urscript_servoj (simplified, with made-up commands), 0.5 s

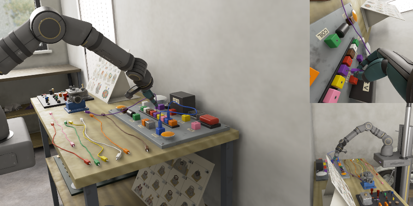R joints 16 49 18 80 54 29 -135, 651 62 76, 50 -8 -86, 26 96 6, 0, tips 13 31 104, 14 50 105, 6 38 54. Torso joints 579. Base. Camera 139 -911 378, 45 85 -26, 88 -48 -6
servoj([0.2789, 0.8548, 0.3160, 1.4035, 0.9387, 0.4979, -2.3641])
rq_move(254)
set_thumb([0.013, 0.031, 0.104])
set_index([0.014, 0.050, 0.105])
set_middle([0.006, 0.038, 0.054])
set_torso([0.579])
set_base([0.000, 0.000, 0.0000])

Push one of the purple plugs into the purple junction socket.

servoj([0.2930, 0.8870, 0.3348, 1.3893, 0.9529, 0.4892, -2.3950])
rq_move(255)
set_thumb([0.014, 0.035, 0.103])
set_index([0.014, 0.045, 0.104])
set_base([0.000, 0.000, 0.0001])
